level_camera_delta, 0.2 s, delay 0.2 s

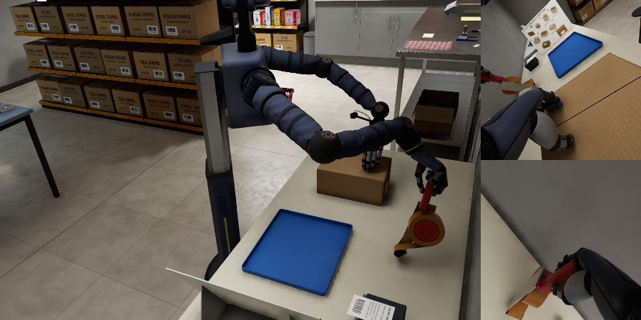R 535 773 1069, -13 94 -31, 92 0 -39, 17, tips 17 31 124, 24 63 125, 6 64 126, -10 43 56, -22 41 51. L 456 887 1456, 0 100 0, 44 0 90, 60, tips 15 -12 125, 21 -87 126, 4 -88 125, -13 -90 122, -27 -92 108. Base. Camera 1786, -4 49 87, 100 9 0

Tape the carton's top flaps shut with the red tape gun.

R498486493495501502485t499518494i499491497m499488495r500500500l501499501 L500508503500500500507t500506500i500498500m500499500r500500500l500500500 B500500500
